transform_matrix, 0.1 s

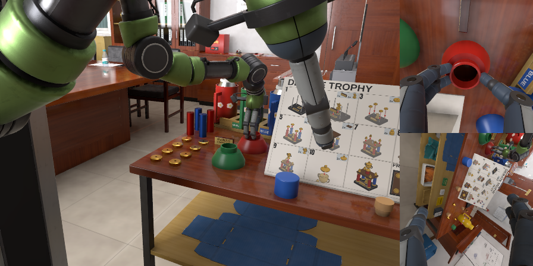R 459 -124 357, 25 76 -60, -28 65 70, 126, tips 0 -75 146, 12 74 147, -12 74 147. L 390 572 62, 0 0 -100, 22 97 0, 43, tips 0 30 145, 12 -31 147, -12 -31 146. Base. Camera 420 -489 405, -19 93 -32, 98 21 1
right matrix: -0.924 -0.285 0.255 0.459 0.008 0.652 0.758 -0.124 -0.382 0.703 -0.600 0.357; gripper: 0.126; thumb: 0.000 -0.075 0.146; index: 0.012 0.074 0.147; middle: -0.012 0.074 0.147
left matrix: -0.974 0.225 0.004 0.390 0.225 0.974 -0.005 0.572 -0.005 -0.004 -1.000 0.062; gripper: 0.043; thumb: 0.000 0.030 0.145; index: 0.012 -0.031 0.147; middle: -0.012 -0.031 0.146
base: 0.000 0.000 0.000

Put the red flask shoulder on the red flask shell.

right matrix: -0.924 -0.285 0.255 0.459 0.008 0.652 0.758 -0.124 -0.383 0.703 -0.600 0.357
left matrix: -0.974 0.227 0.004 0.390 0.227 0.974 -0.005 0.572 -0.005 -0.004 -1.000 0.062; gripper: 0.028; thumb: 0.000 -0.002 0.131; index: 0.012 -0.004 0.138; middle: -0.012 -0.004 0.138
